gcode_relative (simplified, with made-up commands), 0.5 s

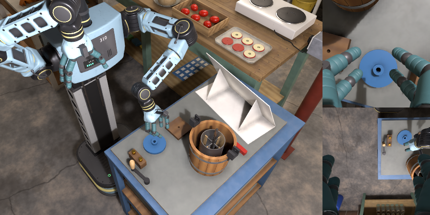R 372 -176 592, 0 0 -100, 0 100 0, 112, tips 19 -66 131, 19 66 131, -19 66 131, -19 -66 131. L 461 57 152, 39 11 -91, 26 -96 -1, 42, tips 18 29 131, 19 -29 131, -19 -29 131, -19 29 131. Base. Camera 1019 -422 1199, -48 42 -77, 66 75 0

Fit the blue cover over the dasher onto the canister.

T1 G91 G1 X0.1 Y-0.3 Z-0.1
T2 G91 G1 X-8.2 Y-4.5 Z-59.0 A0.1 B-0.7 C-0.2 S42.2
